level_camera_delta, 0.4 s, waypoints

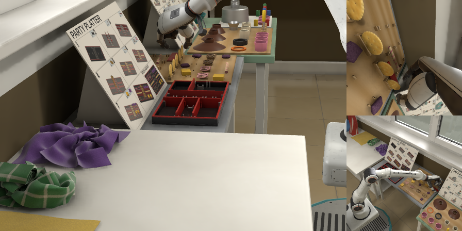R -8 491 2033, 9 74 66, -99 0 14, 31, tips 21 30 176, 22 103 178, 9 62 105, -14 57 94, -30 56 85. Base. Camera 1266, -1 35 94, 100 4 0

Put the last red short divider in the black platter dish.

R501527503499501499500t500500501i500500500m500501500r500501499l500500500 B500500500
